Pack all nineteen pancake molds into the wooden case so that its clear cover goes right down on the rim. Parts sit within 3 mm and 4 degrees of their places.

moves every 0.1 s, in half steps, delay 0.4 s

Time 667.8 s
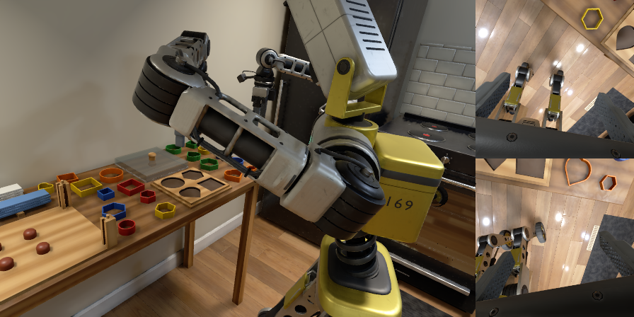C524 R527584511500600500529500596110e596545520 L477575433500600500529500596110e476531361

hold
B500500497
B501500490
B502500479
B503500469
R502500502 L500500502 B505500459
B506500451
B506500443
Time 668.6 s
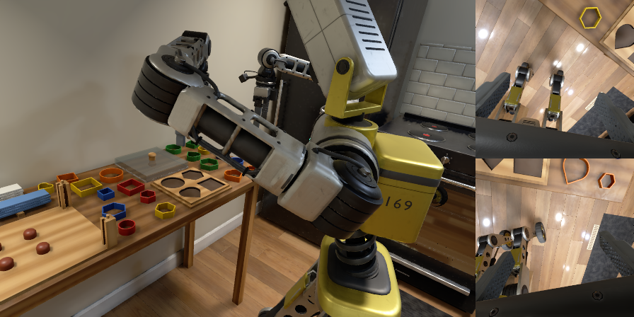C524 R529584512500600500531500595110e598544520 L477575435500600500531500595110e475531362

B506499436
R502500500 L502500502 B507499430
L502500502 B508499427
B508500424
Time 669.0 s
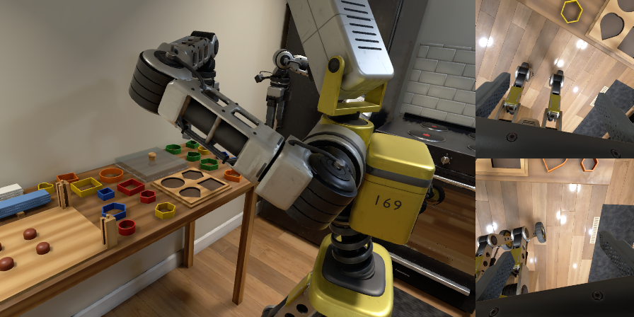C524 R543584517500600500543500590110e611545516 L481575448500600500543500590110e470531375

B508500422
B508499421
R502500500 B508499423
B508500426
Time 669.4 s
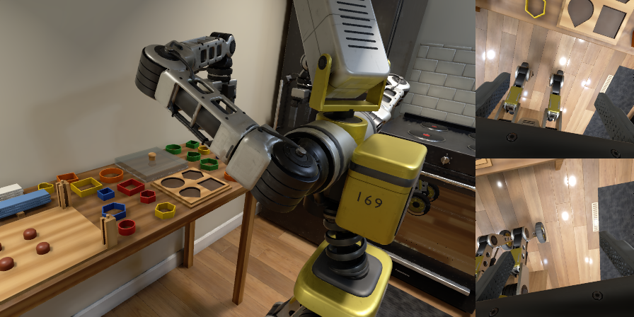C524 R567584521500600500562500579110e633545506 L492575467500600500562500579110e466531398

B507500430
B506499435
B506499441
B506500449
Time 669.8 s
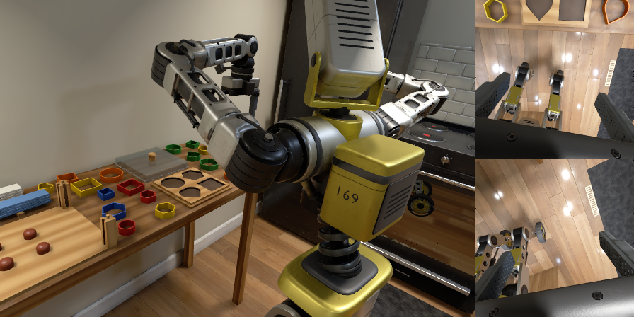C524 R592584520500600500577500564110e655545489 L507575483500600500577500564110e466531424

R498500500 B505500457
B503500466
B502500476
R498500500 L498500498 B501500487
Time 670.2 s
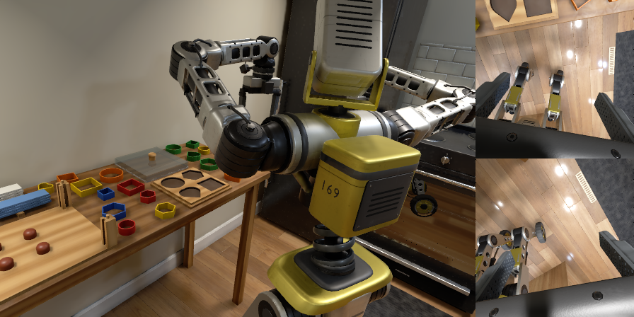C524 R616584513500600500589500545110e670545471 L525575496500600500589500545110e472531446

B503500498
B510500511
B522500524
R496502504 L496502504 B535501536
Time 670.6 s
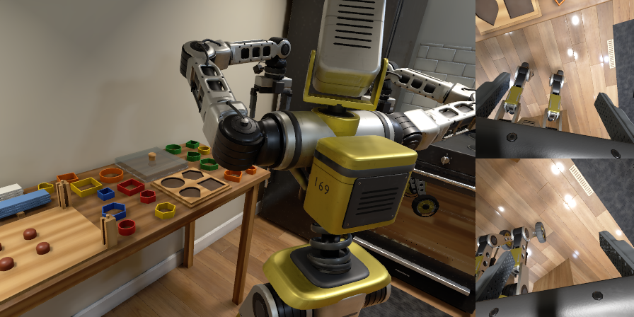C524 R626584509500600500593500536110e676545460 L533575500500600500593500537110e476531456

B546502547
B554503555
R498500502 L496500500 B559503561
B562504563
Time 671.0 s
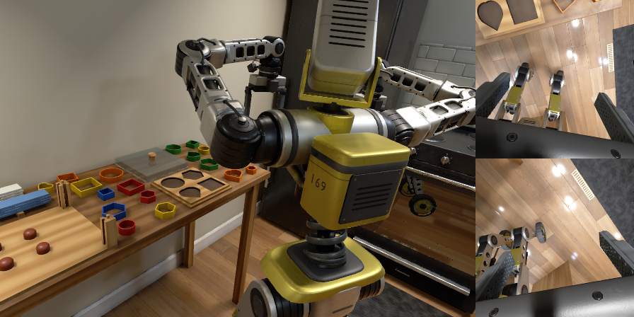C524 R618584518500600500591500541110e672545468 L526575504500600500591500541110e473531458

R498500500 B561504563
B557503560
B551502554
B542502544
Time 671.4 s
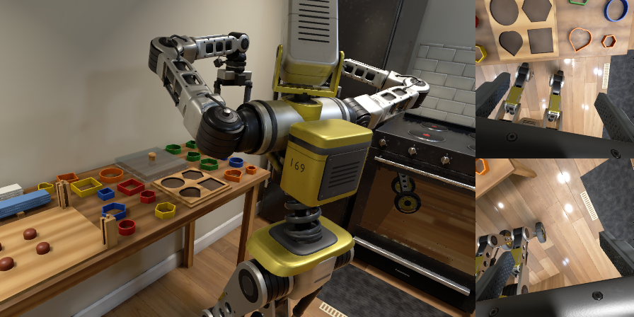C524 R586585548500600500583500556110e650545506 L498575519500600500583500556110e455531464

B531502533
L504500498 B519501520
R504498498
R506498499 L506498499
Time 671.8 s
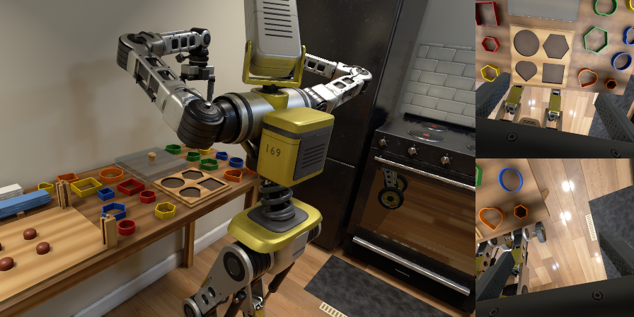C524 R549585573500600500572500570110e618545544 L467575528500600500572500570110e434531466

hold
hold
hold
hold
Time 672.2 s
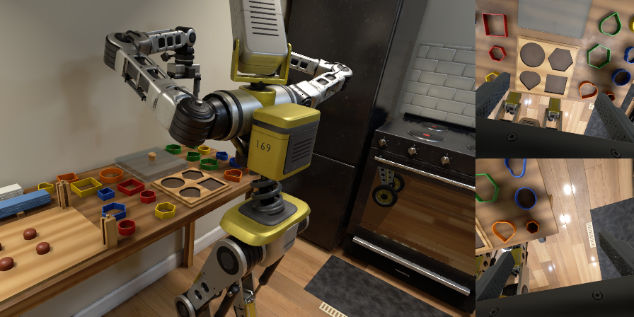C524 R537585578500600500568500573110e604545556 L458576530500600500568500573110e426531466

L500500500
hold
hold
hold
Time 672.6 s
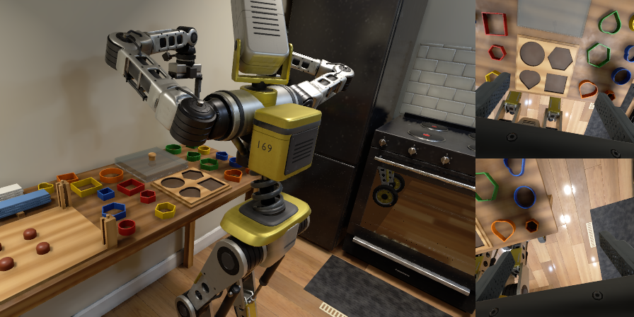C524 R538584578500600500568500573110e605545556 L459575530500600500568500573110e426531466

hold
R498502504500502502500
R495508510498506504500
R492516519495510507500e497526510
R489526529493512511500e491544517
R481536538491516513500e492556519
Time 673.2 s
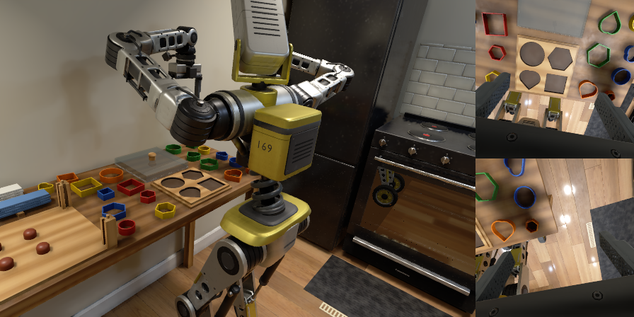C524 R538584578500600500568500573110e605545556 L459575530500600500568500573110e426531466

R472544541491520513500e482562524
R462556544489520513500e474570526
R452566542487520511500e462570529
R439574540487520507500e449570531
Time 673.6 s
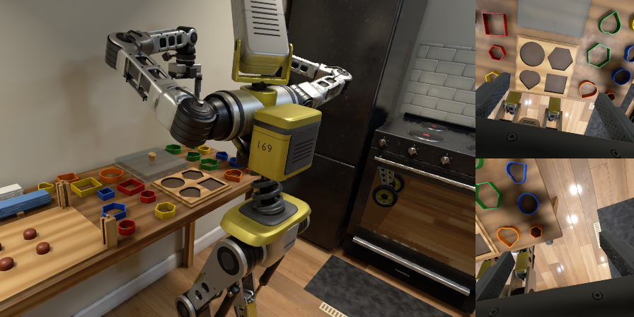C524 R536588582495600497573506568110e604550558 L459575530500600500568500573110e426531466

R427576535488516505500e437564532
R416578526490512501500e424558531
R407574518494510497500e412548530
R403568513497506492500e402538527
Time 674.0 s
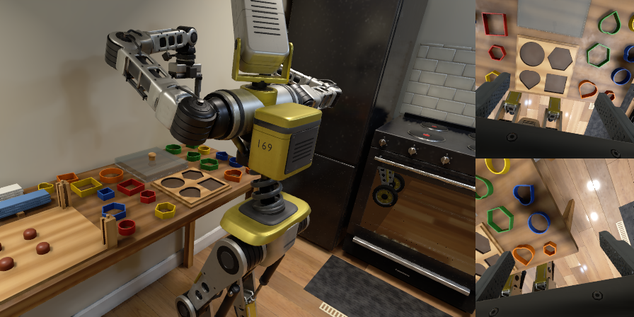C524 R528600591484598489581519555110e598565564 L459575530500600500568500573110e426531466

R402560507503502490500e401526521
R406550502507500489500e403514517
R412536500511500487500e409504510
R420524501515498487500e414496506
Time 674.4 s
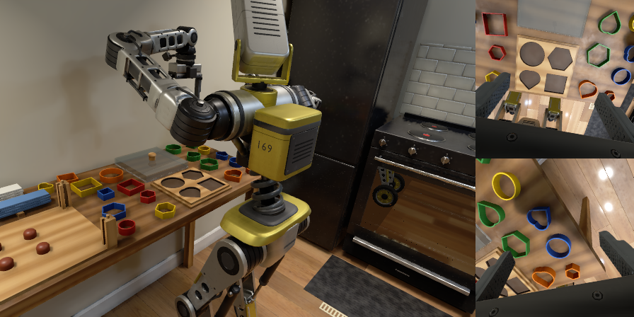C524 R510617598482597483586524545110e581578571 L459575530500600500568500573110e426531466

R432516502515498489500e426492501
R446510501515498491500e440488499
R458504502514498495500
R472500502510498497500
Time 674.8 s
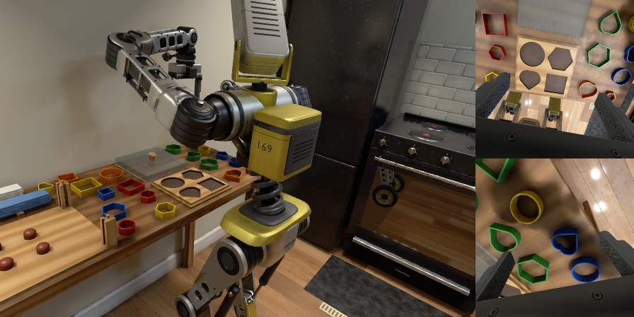C524 R490628599491599487588514545110e559582575 L459576530500600500568500573110e426531466

R486500501506498497500
hold
hold
R500502500500500500460 L500502496500500500460
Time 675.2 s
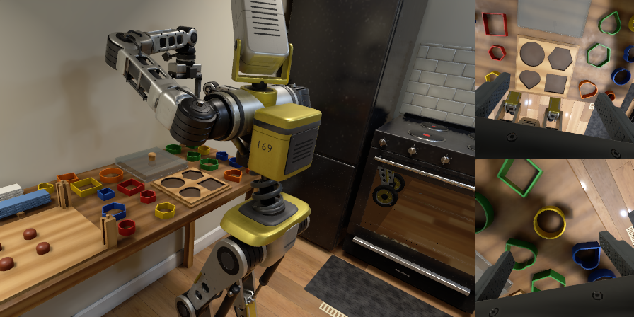C524 R477630599499600498588502548110e545580575 L459575530500600500568500573110e426531466

R500512500 L493508470498502498460
R500524500 L485516443498504496465
R498532498 L479524420498506496500
R500534498 L476530408496508496500
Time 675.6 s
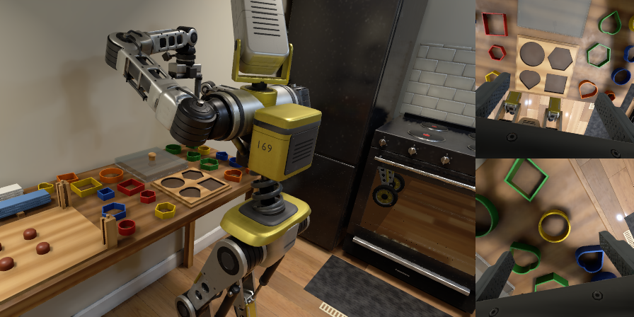C524 R475630599500600500587500548110e543580575 L459575530500600500568500573110e426531466

R500532500 L476536406493508495500
R500528500 L476540406493508495500e461524421
R500526500498500502500 L476544406493508495500e467526419
R500520500 L476548406493508495500e470532414
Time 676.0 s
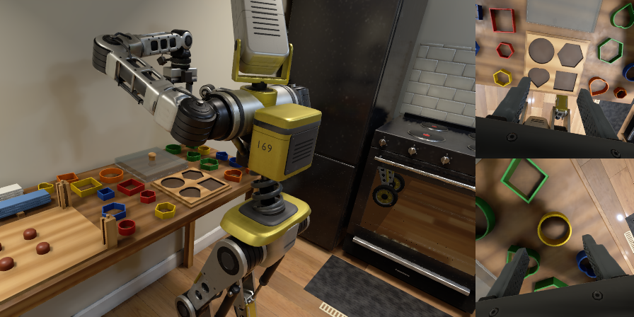C524 R475635599500600500587500548070e543581574 L456579519502600499570500571061e419534457

R500510500 L476552408493510495500
R500504500 L478554412493510495500
L478558414492508497500
L478562416492508497500
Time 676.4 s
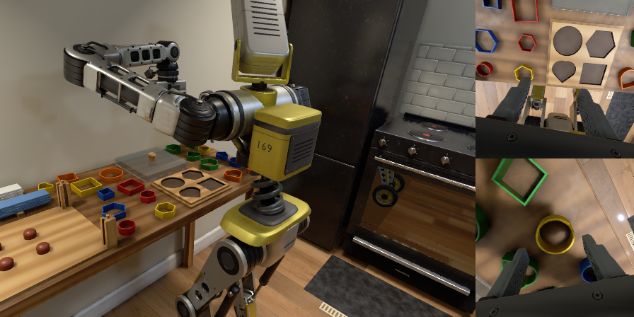C524 R475642599500600500587500548070e542584573 L450588498505600495574500567061e409539439

L479564420494508497500
L479566422494508497500
L479568424494508497500
L479572426494508497500
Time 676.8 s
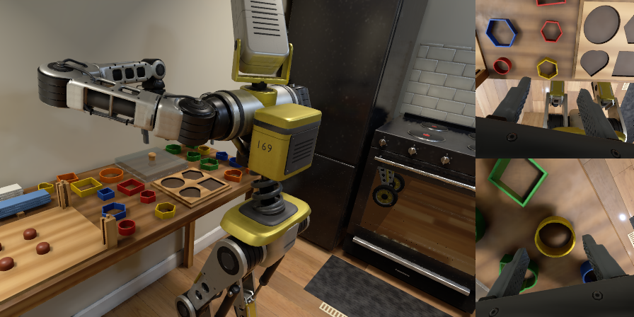C524 R475643599499600499587501548070e542584573 L445600478509599489579500562061e405548420

L481574427494508497500
L482576431494508497500
L482576435494508497500
L485574441494506497500
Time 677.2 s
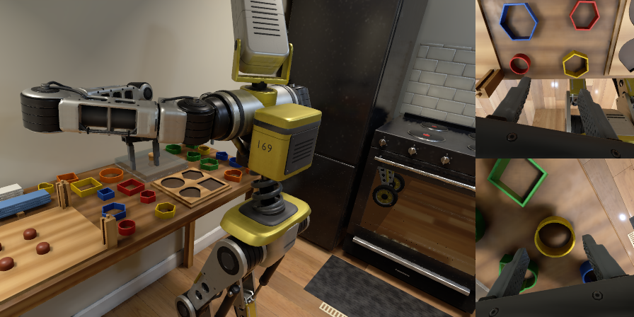C524 R475643599499600499587501548070e542584573 L440615460511598484582500557061e407557402

L488562453496506498500
L491548465496504498500
L494526482
L498508496
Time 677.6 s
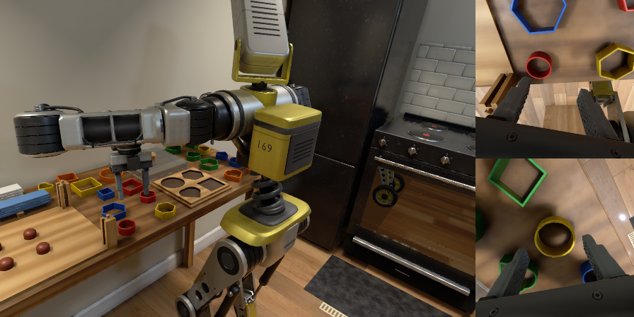C524 R475643599499600499587501548070e542584573 L435632445513597479586500551061e413564387

hold
hold
L498510502500502500500
L498522504e491500513
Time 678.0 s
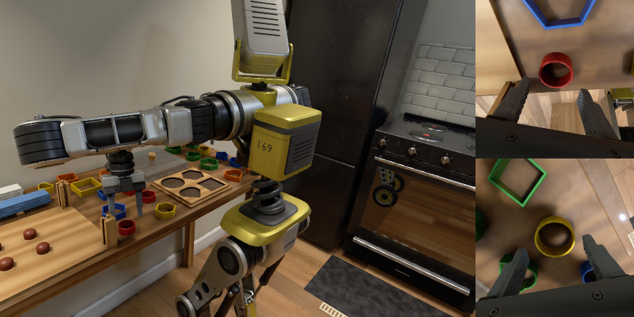C524 R475643599499600499588501548070e542584573 L433642437514596476587500549061e415566383

L498528502
L498526502
L500524500
L500518500
